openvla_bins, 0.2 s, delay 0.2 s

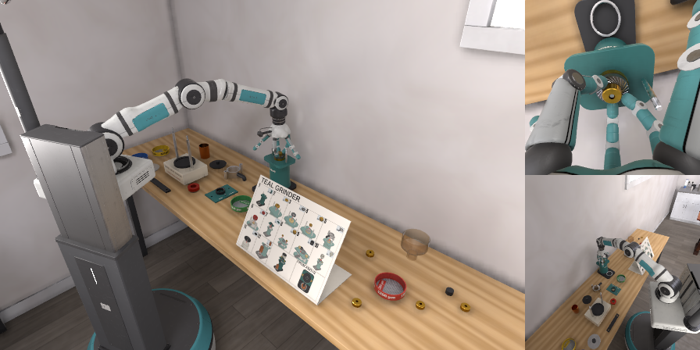R 81 -109 1730, 4 86 52, 45 -48 75, 29, tips 0 -25 147, 113 -37 129, 13 18 147, -12 17 147, -111 -36 131. Base. Camera 983, -4 -86 -51

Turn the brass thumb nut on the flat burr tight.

128 128 128 128 128 128 8 128 148 115 124 130 131 117 113 117 139 113 116 133 129 133 128 128 128
